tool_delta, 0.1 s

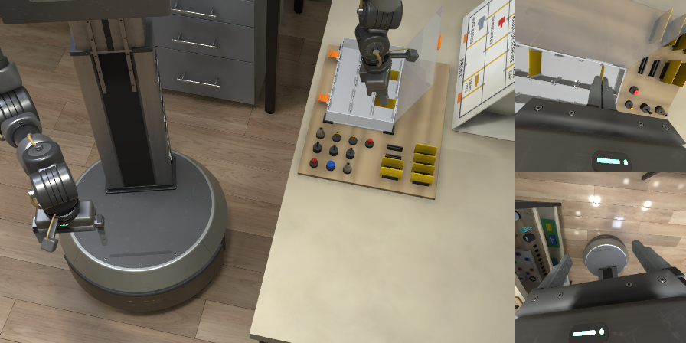R -376 1398 794, 0 100 0, -100 0 -8, 110. L 329 1474 1252, 26 96 -6, -22 0 -98, 1. Base. Camera 1554, 0 82 57, 100 -1 0

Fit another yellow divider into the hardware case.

R500500500 L496501515500500500499 B500500500
